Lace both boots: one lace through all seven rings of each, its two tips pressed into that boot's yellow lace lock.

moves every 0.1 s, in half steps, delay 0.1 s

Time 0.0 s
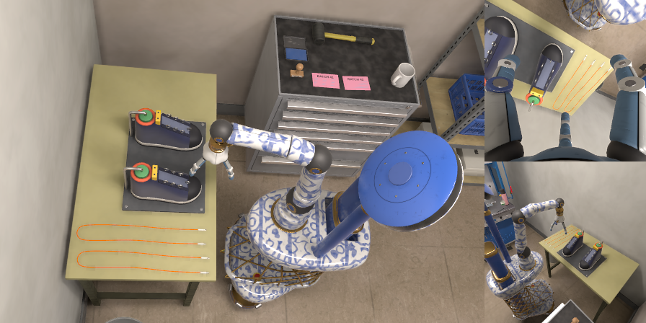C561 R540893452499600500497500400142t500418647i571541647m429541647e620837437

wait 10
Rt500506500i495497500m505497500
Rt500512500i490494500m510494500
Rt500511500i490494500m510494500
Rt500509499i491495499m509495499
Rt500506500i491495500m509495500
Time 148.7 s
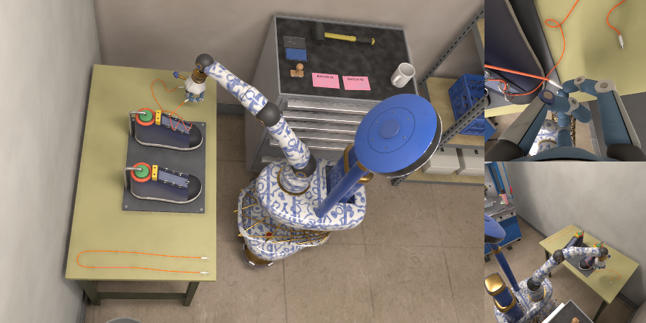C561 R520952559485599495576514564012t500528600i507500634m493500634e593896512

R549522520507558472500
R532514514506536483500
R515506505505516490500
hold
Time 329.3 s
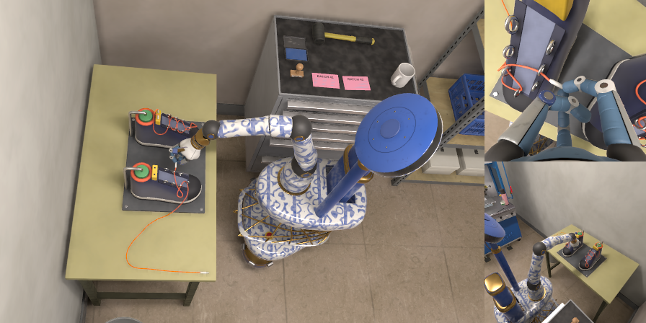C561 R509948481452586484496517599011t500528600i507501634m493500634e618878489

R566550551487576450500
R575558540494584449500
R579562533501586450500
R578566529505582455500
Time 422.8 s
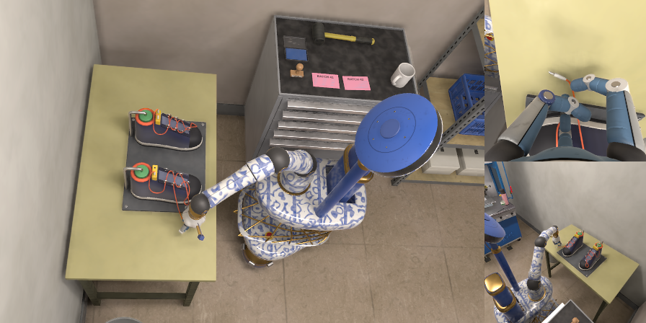C561 R527976423492600501402491519026t500528602i515509633m484509633e600893462

R506524500500502500500
R504526502t500500499
R503522500t500500498
R501516499
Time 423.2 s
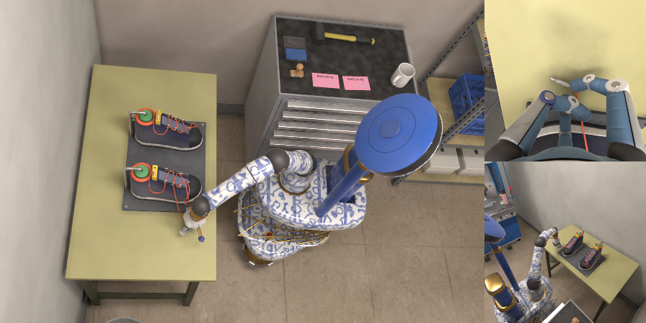C561 R528982423491600502403491521026t500528602i515509633m484509633e600893461

R500510500
Rt500500501
hold
Rt500500502
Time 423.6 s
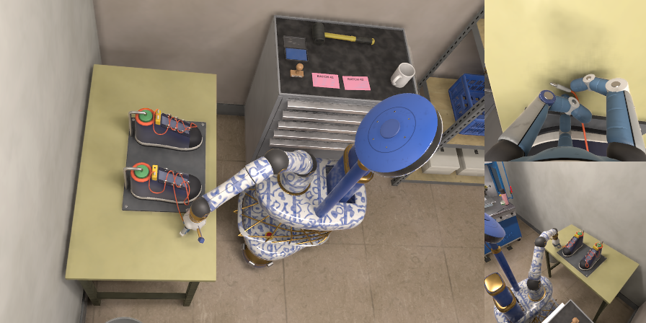C561 R528984423491600502403491521026t500528601i515509633m484509633e599894461

hold
Ri492496502m508496502
Ri491495500m509495500
Rt500500499i491495499m509495499
Rt500500498i490494497m510494497
Ri490494496m510494496
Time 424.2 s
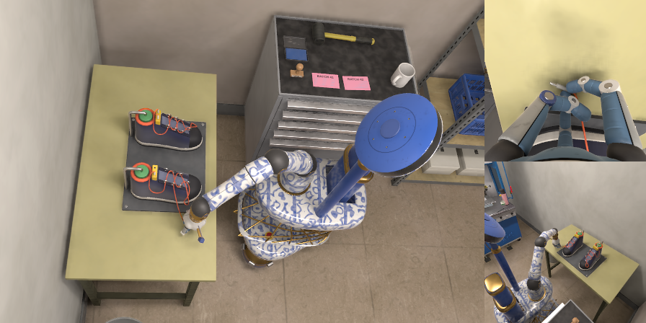C561 R528984423491600502403491521016t500528602i509505634m491505634e599894461

Ri489495495m511495495
Rt500500501
Ri490498495m510498495
Rt500500502
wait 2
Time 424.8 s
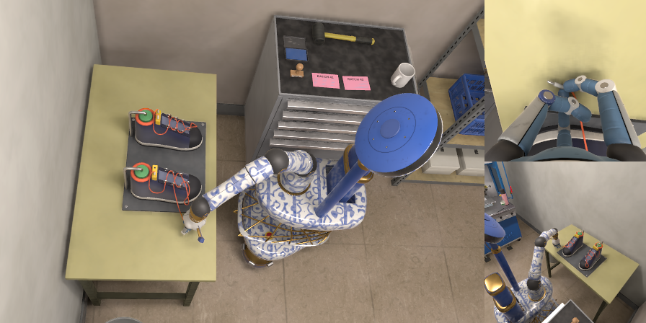C561 R528983423491600502403491521013t500528602i508501635m492501635e599894461

R501494501500498500500
R501478501500494500500
R494452505498476504500
R488428511498456507500
